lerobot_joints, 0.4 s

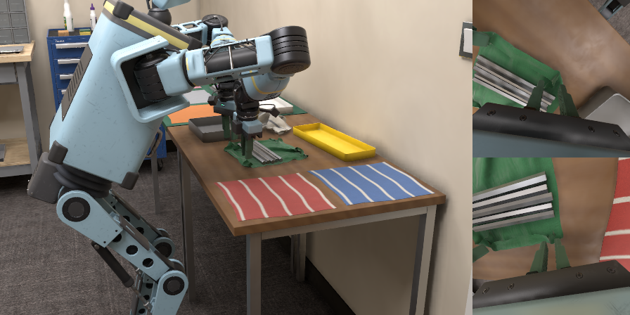R joints 136 30 -124 132 -99 53 -86, 354 -98 824, 2 15 -99, 12 -98 -14, 15. L joints 127 23 -111 128 -97 69 -52, 349 57 838, 2 -6 -100, -40 92 -6, 28. Torso joints 379. Base. Camera -146 -1612 1381, 28 90 -34, 95 -30 -1
{"right_j1.pos": 135.9, "right_j2.pos": 30.2, "right_j3.pos": -124.4, "right_j4.pos": 131.9, "right_j5.pos": -99.1, "right_j6.pos": 53.2, "right_j7.pos": -86.1, "right_grip.pos": 13, "left_j1.pos": 127.4, "left_j2.pos": 23.3, "left_j3.pos": -110.8, "left_j4.pos": 127.6, "left_j5.pos": -96.8, "left_j6.pos": 68.8, "left_j7.pos": -52.0, "left_grip.pos": 26, "t1.pos": 378.9, "forward.pos": 0.0, "left.pos": 0.0, "turn_left.pos": 0.0}

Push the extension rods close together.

{"right_j1.pos": 136.7, "right_j2.pos": 36.9, "right_j3.pos": -124.6, "right_j4.pos": 132.6, "right_j5.pos": -95.6, "right_j6.pos": 50.8, "right_j7.pos": -93.6, "right_grip.pos": 16, "left_j1.pos": 127.7, "left_j2.pos": 21.7, "left_j3.pos": -110.5, "left_j4.pos": 124.7, "left_j5.pos": -95.1, "left_j6.pos": 69.6, "left_j7.pos": -41.5, "left_grip.pos": 26, "t1.pos": 379.5, "forward.pos": 0.0, "left.pos": 0.0, "turn_left.pos": 0.0}
